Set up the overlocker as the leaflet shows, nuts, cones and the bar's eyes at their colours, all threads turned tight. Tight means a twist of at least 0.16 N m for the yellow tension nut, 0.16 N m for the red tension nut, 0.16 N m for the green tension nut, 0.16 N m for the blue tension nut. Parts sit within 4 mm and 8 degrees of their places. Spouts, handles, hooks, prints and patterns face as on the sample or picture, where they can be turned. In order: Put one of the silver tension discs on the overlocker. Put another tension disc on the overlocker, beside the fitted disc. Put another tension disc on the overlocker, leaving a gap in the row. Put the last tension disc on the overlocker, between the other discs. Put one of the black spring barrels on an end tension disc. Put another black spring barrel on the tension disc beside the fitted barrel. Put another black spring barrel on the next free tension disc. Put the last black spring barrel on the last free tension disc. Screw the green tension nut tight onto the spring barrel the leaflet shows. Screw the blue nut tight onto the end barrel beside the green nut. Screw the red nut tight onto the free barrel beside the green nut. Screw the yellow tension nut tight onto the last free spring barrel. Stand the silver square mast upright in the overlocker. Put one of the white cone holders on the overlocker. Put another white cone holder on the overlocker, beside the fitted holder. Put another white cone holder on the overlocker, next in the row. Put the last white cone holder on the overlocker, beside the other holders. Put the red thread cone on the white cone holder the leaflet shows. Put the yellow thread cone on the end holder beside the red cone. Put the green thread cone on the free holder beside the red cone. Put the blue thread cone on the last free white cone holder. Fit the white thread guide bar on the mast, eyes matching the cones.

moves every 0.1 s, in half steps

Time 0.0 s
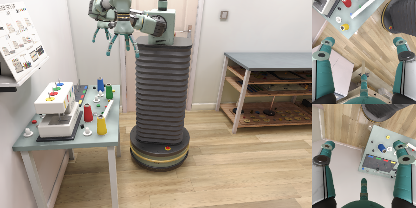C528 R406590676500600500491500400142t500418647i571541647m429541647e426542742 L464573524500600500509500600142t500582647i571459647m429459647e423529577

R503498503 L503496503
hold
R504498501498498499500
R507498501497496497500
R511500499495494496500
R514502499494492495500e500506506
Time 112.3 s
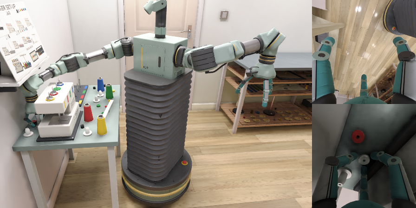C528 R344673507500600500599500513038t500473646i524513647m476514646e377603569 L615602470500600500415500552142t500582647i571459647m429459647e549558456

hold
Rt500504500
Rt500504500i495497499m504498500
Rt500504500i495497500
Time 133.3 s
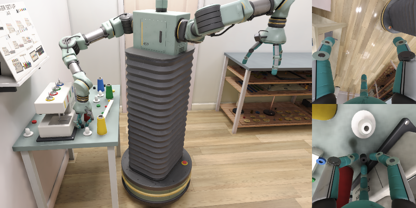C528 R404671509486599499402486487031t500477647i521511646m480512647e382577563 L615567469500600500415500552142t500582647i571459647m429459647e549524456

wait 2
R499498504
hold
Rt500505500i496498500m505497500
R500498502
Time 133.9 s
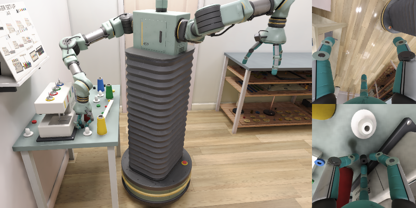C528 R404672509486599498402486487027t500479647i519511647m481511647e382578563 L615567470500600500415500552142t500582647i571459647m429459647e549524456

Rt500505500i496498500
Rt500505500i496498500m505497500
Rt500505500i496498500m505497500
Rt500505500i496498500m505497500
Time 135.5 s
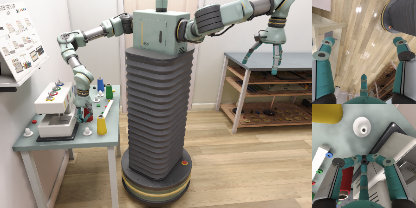C528 R405659507484599498402484486014t500486646i514508646m487507646e381571562 L615567470500600500415500552142t500582647i571459647m429459647e549524456

R507362477
R502354476500500502500
R496352475
R488354474498502500500
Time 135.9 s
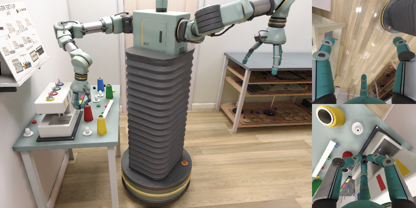C528 R405636502483599498402483486014t500486646i514508646m487507646e379556559 L615567469500600500415500552142t500582647i571459647m429459647e549524456

R476358472
R456370469500502498500
R434384466500500498500
R410402463501500496500
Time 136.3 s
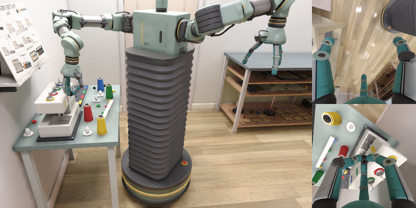C528 R398615497484599498402484487014t500486646i514508646m487507646e378542560 L615567470500600500415500552142t500582647i571459647m429459647e549524456

R394418462
R390438464
R397458469
R426484479500500498500
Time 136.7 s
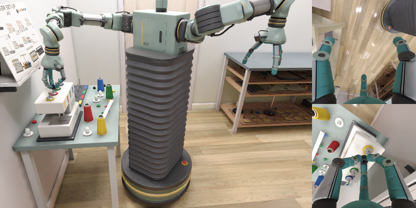C528 R381606491486599498402486487014t500486646i514508646m487507646e378538561 L615567470500600500415500552142t500582647i571459647m429459647e549524456

R455504489
R482510497
hold
R500500502i489495495m510493495
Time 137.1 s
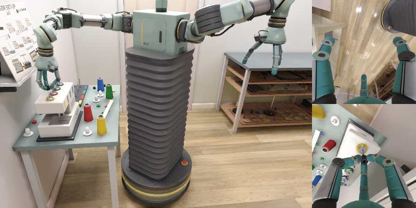C528 R377607489487599498402486487014t500486646i514508646m487507646e378540561 L615567470500600500415500552142t500582647i571459647m429459647e549524457

hold
hold
hold
R502502500
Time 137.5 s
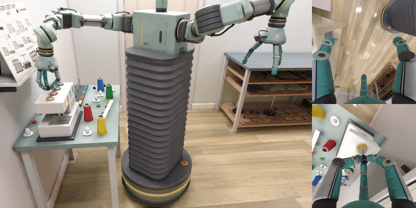C528 R377607489486599498402486487014t500486646i513508646m487507647e379540561 L615567470500600500415500552142t500582647i571459647m429459647e549524457

R502506500i491494495m512493494
R502510500
R502512500
R502514502
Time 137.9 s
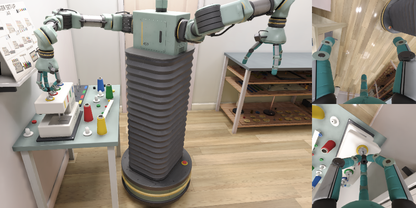C528 R377609489486599498402486487014t500485646i514508646m487507647e379541560 L615567470500600500415500552142t500582647i571459647m429459647e549524456

R502514502
R500512502
R500512502
R500512502
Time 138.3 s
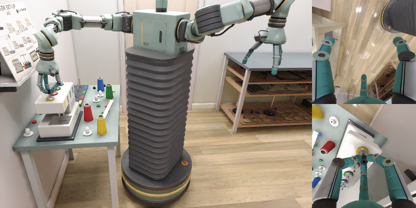C528 R377611489486599498402486487014t500485646i514508646m487507647e379542560 L615567470500600500415500552142t500582647i571459647m429459647e549524456

R499512504
R499512504
R499512504
R501516504
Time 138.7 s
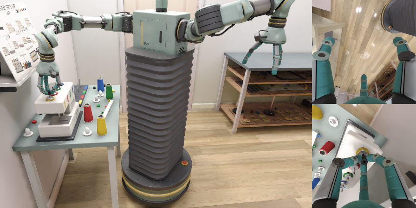C528 R377613489486599498402486487014t500486646i514508646m487507647e379544560 L615567470500600500415500552142t500582647i571459647m429459647e549524456

R499496504
hold
R500496502
R500498502
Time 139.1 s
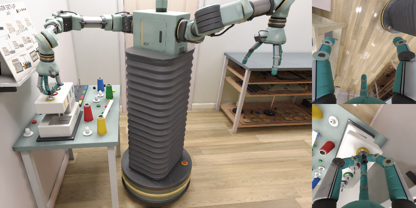C528 R377613489486599498402486487014t500486646i514508646m487507647e379543560 L615567469500600500415500552142t500582647i571459647m429459647e549524456

hold
hold
hold
hold
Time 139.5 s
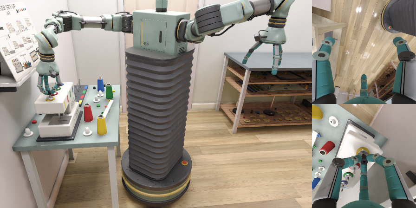C528 R377613489486599498402486487014t500486646i514508646m487507647e379543560 L615567470500600500415500552142t500582647i571459647m429459647e549524457

R502498502t500507497m512494493
R502504502
R502508502
R502512502
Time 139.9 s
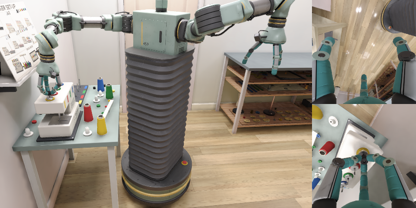C528 R377614489486599498402486487014t500485646i514508646m487507646e379544560 L615567470500600500415500552142t500582647i571459647m429459647e549524457

R502512502
R502514502
R502514502
R500514502
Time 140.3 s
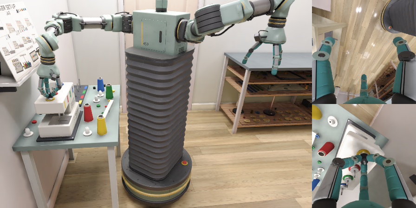C528 R377616489486599498402486487014t500485646i514508646m487507646e379545560 L615567470500600500415500552142t500582647i571459647m429459647e549524456

R500512502
hold
R502496502
hold
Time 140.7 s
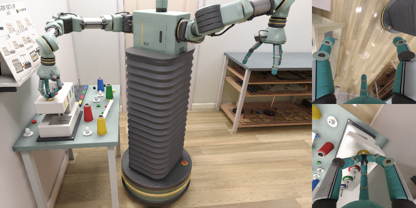C528 R377617489486599498402486487014t500486646i514508646m487507646e379546559 L615567470500600500415500552142t500582647i571459647m429459647e549524456

hold
hold
hold
hold
Rt500504498i494496497m508495496
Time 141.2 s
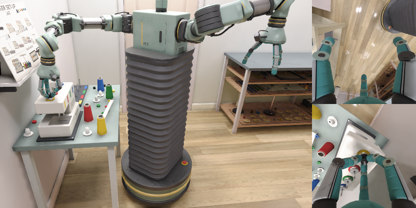C528 R377617489486599498402486487014t500486646i514508646m487507646e379546559 L615567470500600500415500552142t500582647i571459647m429459647e549524456

Rt500501499i498499499m502499499
Rt500499500i501501500m499501500
Rt500498500i502501500m498501500
Rt500496500i503502500m497502500
